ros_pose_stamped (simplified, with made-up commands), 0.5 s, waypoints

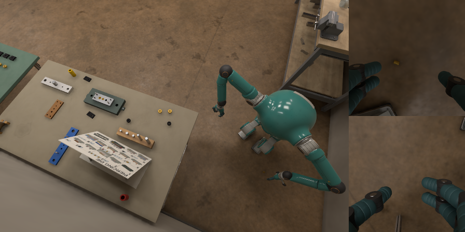R 290 -397 398, -5 0 -100, -19 98 1, 40, tips 0 -29 145, 12 28 146, -12 28 146. L 244 361 205, 0 -2 -100, 94 -34 0, 78, tips 0 52 146, 12 -41 143, -12 -45 146. Base. Camera 1026 -54 1983, -23 -33 -92, -79 61 -2
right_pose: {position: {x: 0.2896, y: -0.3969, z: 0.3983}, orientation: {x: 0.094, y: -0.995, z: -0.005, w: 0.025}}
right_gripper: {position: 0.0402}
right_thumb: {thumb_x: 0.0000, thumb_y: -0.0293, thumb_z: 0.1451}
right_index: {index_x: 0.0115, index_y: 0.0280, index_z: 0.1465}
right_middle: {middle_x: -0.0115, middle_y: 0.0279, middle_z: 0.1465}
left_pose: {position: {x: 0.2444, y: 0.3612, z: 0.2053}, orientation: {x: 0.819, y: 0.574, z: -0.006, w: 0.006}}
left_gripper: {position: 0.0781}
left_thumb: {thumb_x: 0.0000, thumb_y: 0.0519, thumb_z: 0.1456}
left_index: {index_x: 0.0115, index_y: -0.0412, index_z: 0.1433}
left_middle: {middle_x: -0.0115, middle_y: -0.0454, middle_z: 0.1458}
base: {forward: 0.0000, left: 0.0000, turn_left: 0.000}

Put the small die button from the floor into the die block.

right_pose: {position: {x: 0.2896, y: -0.3969, z: 0.3982}, orientation: {x: 0.094, y: -0.995, z: -0.005, w: 0.026}}
right_gripper: {position: 0.0403}
right_thumb: {thumb_x: 0.0000, thumb_y: -0.0294, thumb_z: 0.1451}
right_index: {index_x: 0.0115, index_y: 0.0280, index_z: 0.1461}
right_middle: {middle_x: -0.0115, middle_y: 0.0280, middle_z: 0.1461}
left_pose: {position: {x: 0.2275, y: 0.3469, z: 0.1610}, orientation: {x: 0.695, y: 0.719, z: -0.006, w: 0.006}}
left_gripper: {position: 0.0422}
left_thumb: {thumb_x: 0.0000, thumb_y: 0.0335, thumb_z: 0.1316}
left_index: {index_x: 0.0115, index_y: -0.0229, index_z: 0.1308}
left_middle: {middle_x: -0.0115, middle_y: -0.0229, middle_z: 0.1301}
